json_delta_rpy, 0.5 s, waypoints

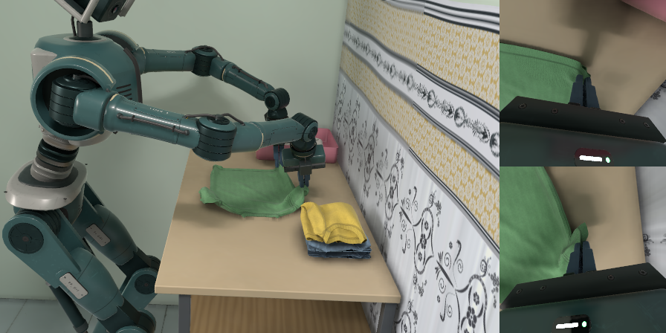R 611 5 66, 17 41 -90, 98 -3 17, 3. L 566 212 41, 11 0 -99, 99 0 11, 3. Base. Camera 340 -1358 646, 8 93 -37, 100 -6 6

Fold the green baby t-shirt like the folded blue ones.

{"right": {"position": {"x": -42.4, "y": -1.0, "z": 24.3}, "rotation": {"roll": -3.2, "pitch": -8.7, "yaw": 0.8}, "grip": 0.05}, "left": {"position": {"x": -22.2, "y": -1.1, "z": 12.3}, "rotation": {"roll": 0.2, "pitch": -10.8, "yaw": 0.9}, "grip": 0.00}}
